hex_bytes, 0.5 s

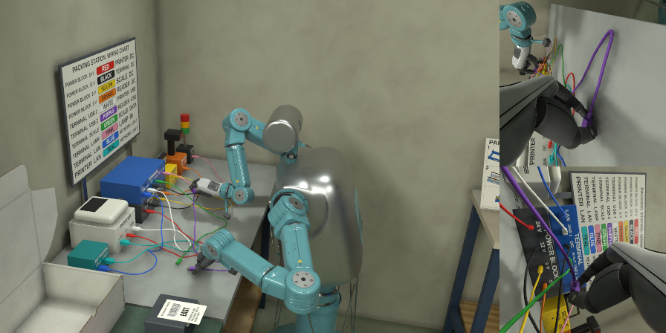R -178 879 1790, -54 49 68, -75 -64 -14, 5, tips 15 33 124, 16 60 126, 7 45 65. L -133 960 1382, -56 82 8, -15 0 -99, 8, tips 15 -32 124, 16 -65 124, 7 -44 69. Base. Camera 974, 2 40 92, 100 -4 0

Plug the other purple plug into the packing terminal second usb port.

800800800800800800FFF8008008008008008008008008007B580C798800800800D3880180C7FF800800800801811840800800800
